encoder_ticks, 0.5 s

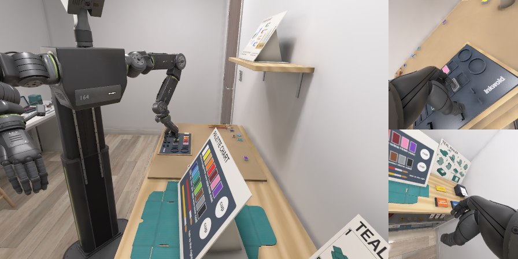R joints 119 85 -124 125 63 -57 47, 462 -340 278, 0 0 -100, 100 2 0, 47, tips 13 9 104, 18 69 105, 3 69 105, -11 69 102, -23 71 92. L joints 34 97 -118 137 -18 -57 137, 141 381 47, -15 -13 -98, -76 -62 20, 25, tips 12 -12 105, 14 -63 105, 5 -36 62, -8 -34 55, -18 -33 50. Torso joints 864. Base. Camera 985 -431 563, -59 72 -36, 77 64 3
3404,3017,633,3469,2760,1403,2586,47,13,9,104,18,69,105,3,69,105,-11,69,102,-23,71,92,2432,3156,703,3601,1840,1402,3610,25,12,-12,105,14,-63,105,5,-36,62,-8,-34,55,-18,-33,50,864,0,0,2048

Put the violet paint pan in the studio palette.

3404,3016,633,3469,2760,1403,2587,46,12,10,104,18,69,105,3,69,105,-10,69,102,-23,70,91,2410,3189,656,3683,1684,1248,3658,27,12,-11,105,13,-66,106,5,-36,62,-8,-34,55,-18,-33,50,865,0,0,2048
